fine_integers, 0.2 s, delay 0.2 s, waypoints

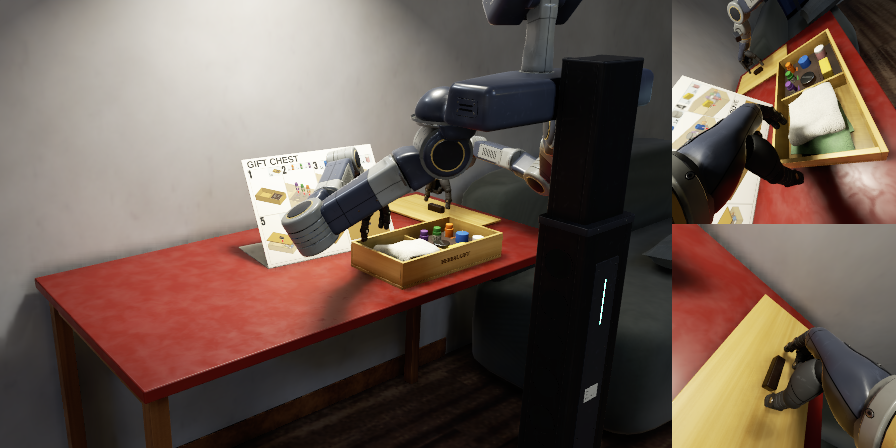R 676 -407 809, 6 0 -100, 100 3 6, 54, tips 15 -1 124, 15 94 127, 6 44 74, -10 40 66, -21 39 60. L 424 82 877, 2 -6 -100, -33 94 -6, 82, tips 15 2 124, 24 -95 125, 7 -95 125, -10 -40 66, -21 -39 59. Base. Camera -851 1201 1452, 75 -58 -31, -61 -79 0
67637,-40730,80915,21600,22257,599,5423,1523,-68,12427,1529,9357,12710,607,4353,7411,-980,3995,6618,-2145,3937,5967,42448,8217,87728,-5236,30855,-930,8193,1491,182,12447,2405,-9490,12549,659,-9532,12512,-997,-3984,6596,-2114,-3944,5929,0,0,0

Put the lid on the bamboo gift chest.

67574,-40694,79195,21601,22254,606,5000,1521,793,12430,1532,10195,12523,607,4353,7422,-968,3994,6565,-2124,3939,5975,42494,8278,87697,-5236,30855,-933,8257,1576,261,12440,2402,-9507,12547,656,-9549,12512,-1000,-3989,6613,-2085,-3945,5929,-4,-20,5
